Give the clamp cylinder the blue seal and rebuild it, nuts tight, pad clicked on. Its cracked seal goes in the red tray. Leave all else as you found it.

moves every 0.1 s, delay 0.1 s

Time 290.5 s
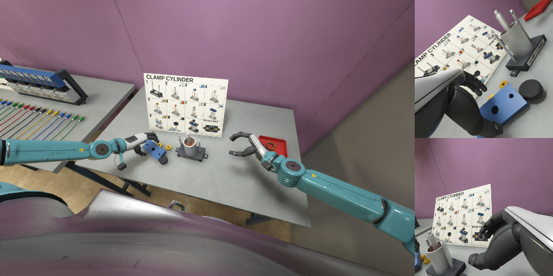C554 R525620326416550522514481597045t515517625i521577625m504577625e613581245 L428645339516596522443527422069t515495624i523410626m506411625e373553274 E514554

hold
L501508502
L501516504
L502517504
L502513503
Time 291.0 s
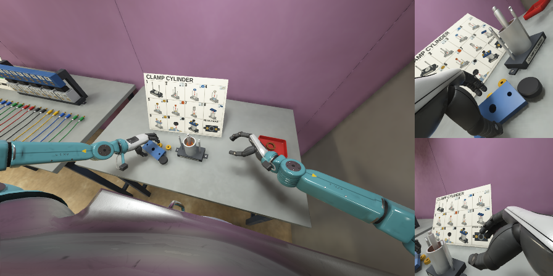C554 R525620326416550522514481597045t515517625i521577625m504577625e613581245 L429648340516596522443527422069t515495624i523410626m506411625e374556275 E514554

L501508502
hold
hold
L500501500t500496500i500501500m500503500
Lt500490500i500507500m500508500
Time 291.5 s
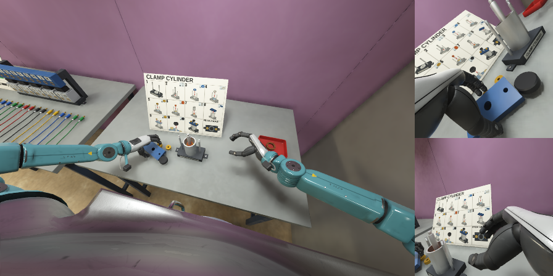C554 R525620326416550522514481597045t515517625i521577625m504577625e613581245 L429652341516596522443527422069t515495624i523410626m506411625e376559276 E514554

Lt500488500i500511500m500512500
L501501500t500495500i500511500m500505500
Lt500502500i500504500m500501500
Lt500495500i500500499m500503500
Lt501483498i500504499m500508498
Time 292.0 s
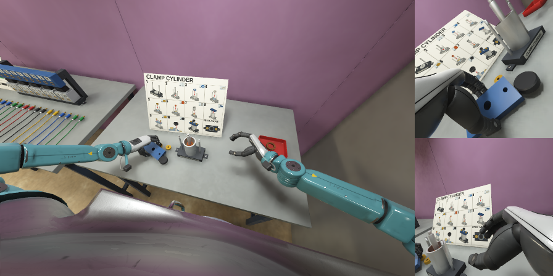C554 R525620326416550522514481597045t515517625i521577625m504577625e613581245 L429652340516596522443527422055t515490624i523419626m506418626e376559276 E514554

Lt502473496i499510499m500512497
Lt502473495i499512499m500513497
L500495500t502472495i499514499m499515497
L499487501
L498479503
L499472502499498501500i499512498
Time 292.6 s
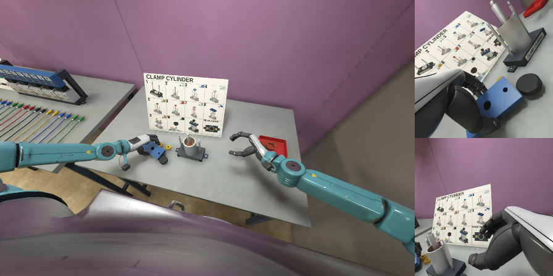C554 R525620326416550522514481597045t515517625i521577625m504577625e613581245 L429649340516596522443527422052t515487624i523420626m506420625e375558275 E514554

L500471501497497503500
L501472501496496503500
L501474501496496503500
L500475500495496503500
L500474500495496503500
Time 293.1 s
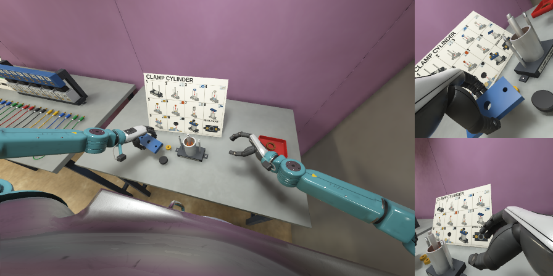C554 R525620326416550522514481597045t515517625i521577625m504577625e613581245 L429635341510598517447520417052t515487624i523420625m506420626e372547275 E514554

L500470501495496503500
L501466501494495503500
L503463500493494503500
L511459499492493504500
L521457499492492504500
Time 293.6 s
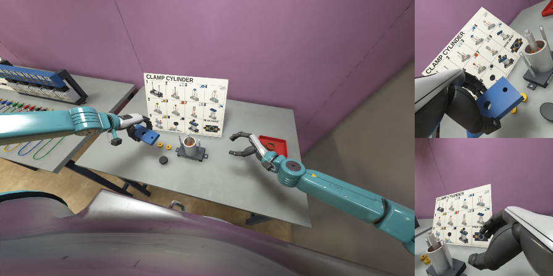C554 R525620326416550522514481597045t515517625i521577625m504577625e613581245 L429618341503600507455508411052t515487624i523420625m506420626e370541270 E514554

L535467498494492503500
L545480498497493501500e516500536
L551491498499494500500
L553496497500494500500
L554500496500494500500
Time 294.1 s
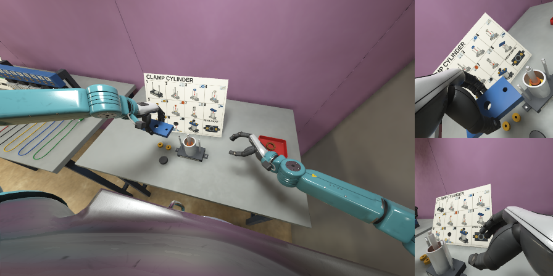C554 R525620326416550522514481597045t515517625i521577625m504577625e613581245 L450606340500600499466499406052t515487624i523420625m506420626e376540283 E514554

L553499496500495500500
L552500496500495500500e542506542
L548503497500495500500e544506537
L532509498e532508523
L515514498500499499500e515509509
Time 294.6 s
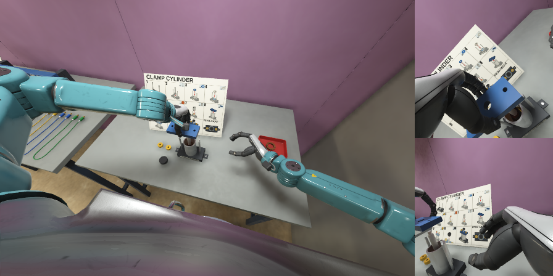C554 R525620326416550522514481597045t515517625i521577625m504577625e613581245 L476608338499600499476499403052t515487624i523420625m506420626e397544307 E514554

L503511499
hold
L500500500
hold
hold
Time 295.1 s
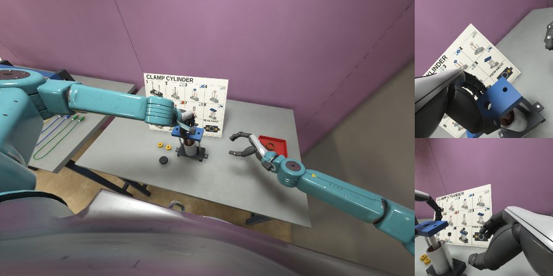C554 R525620326416550522514481597045t515517625i521577625m504577625e613581245 L479612338500600499476499403052t515487624i523420625m506420626e401547309 E514554

L499503500
L499507500
L499510500
L500510500
L500513500
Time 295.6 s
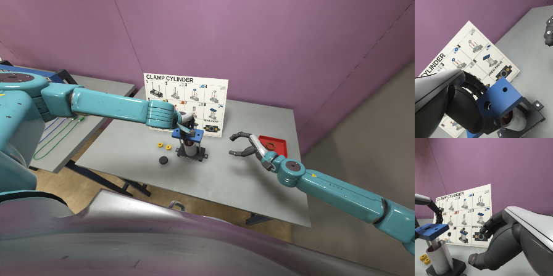C554 R525620326416550522514481597045t515517625i521577625m504577625e613581245 L478615338500600499476499403052t515487624i523420625m506420626e401548309 E514554

L500516500
L500520500
L500522499
L501518500
L501511500
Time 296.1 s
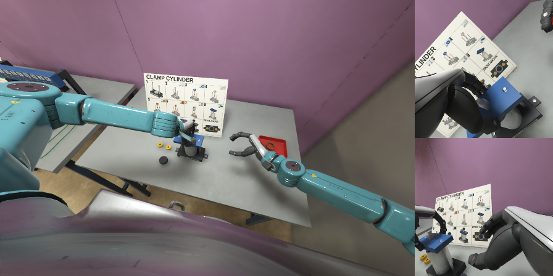C554 R525620326416550522514481597045t515517625i521577625m504577625e613581245 L478625338500600499476499403052t515487624i523420625m506420626e402553308 E514554

L500505500e502500501
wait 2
Lt500478496i500509499m500510497
Lt500493500i500503500m500504500
Lt500501500i500499500m500499500
Lt500501500i500499500m500499500
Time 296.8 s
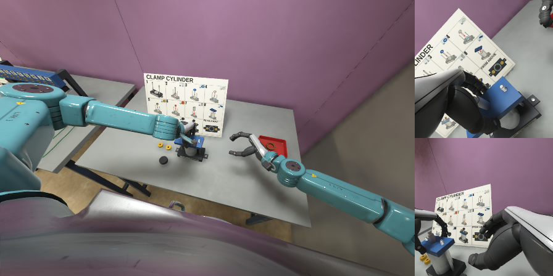C554 R525620326416550522514481597045t515517625i521577625m504577625e613582245 L478627338500600499476499403054t515489625i523419626m506419626e403554309 E514554

Lt500502500i500498500m500498500
Lt500502500i500498500m500498500
Lt500505500i500495500m500495500
L500501500t500508500i500492500m500492500
Lt500506500
L500500500
L500498500
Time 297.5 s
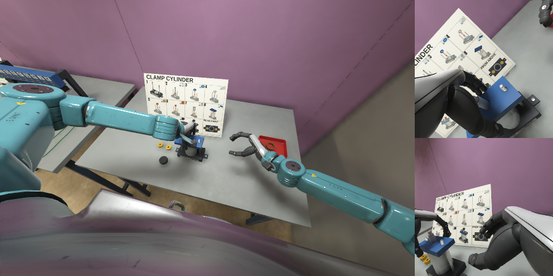C554 R525620326416550522514481597045t515517625i521577625m504577625e613582245 L478627338500600499476499403072t515497625i524410626m506410626e403555309 E514554

L500489500
L500478500
L500467500
L500461500
L500466500500501501500e497479502
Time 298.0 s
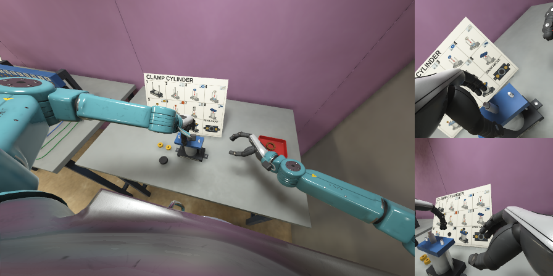C554 R525620326416550522514481597045t515517625i521577625m504577625e613582245 L478617338501600499476499403073t515497625i523409626m506410626e401551309 E514554

L500476500e498483502
L500487500e498494500
Le500499500
hold
hold
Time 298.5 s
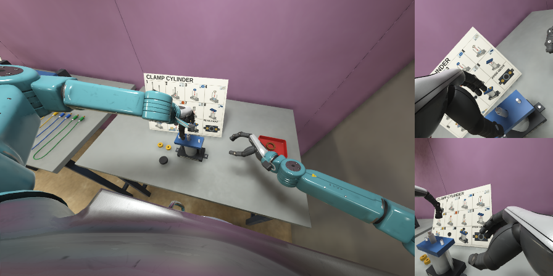C554 R525620326416550522514481597045t515517625i521577625m504577625e613581245 L478608338500600499475499403073t515497625i523409626m506409626e400545309 E514554

hold
Li500499500m500501499
Lt500503500i498495500m499512497
Lt500509500i495490500m499536481
Lt500512499i493488499m500542462
Lt500511498i494491498m501530458
Lm501512473
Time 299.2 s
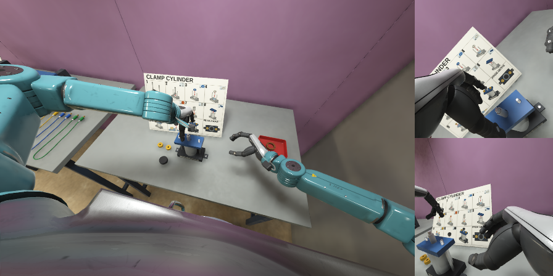C554 R525620326416550522514481597045t515517625i521577625m504577625e613581245 L478608338500600499475499403069t515506624i519399625m505445606e400545309 E514554

hold
Lm500501494
Lm500500495
hold
L496498501500499500500t500489501i500504501
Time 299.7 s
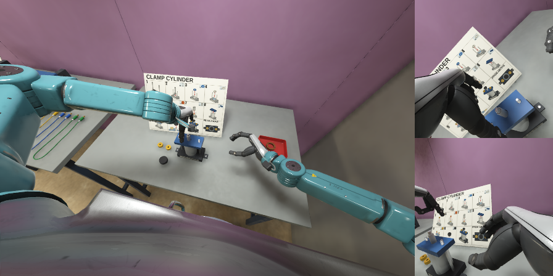C554 R525620326416550522514481597045t515517625i521577625m504577625e613581245 L478608338500600499475499403071t515512623i515395624m506457576e400545309 E514554

L487493504t500484502i500510502
L474492507500498500500t500484501i500512501
L461495510500496500500t500486500i500513500
L452499512500496500500t500488500i500511500
L449500513500496500500t500488500i500512500
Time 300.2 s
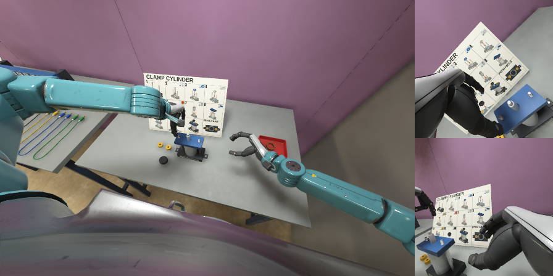C554 R525620326416550522514481597045t515517625i521577625m504577625e613581245 L468605340500600499479499402046t515494624i516409625m506457574e392543303 E514554

L449503514501495500500t500495500i500512500
L450509513501495500500t500497500i500510500
L456520512500495500500t500498500i500505500
L465533509500496500500i500503500e493503488
L477544506500496500500t500497500e500506499
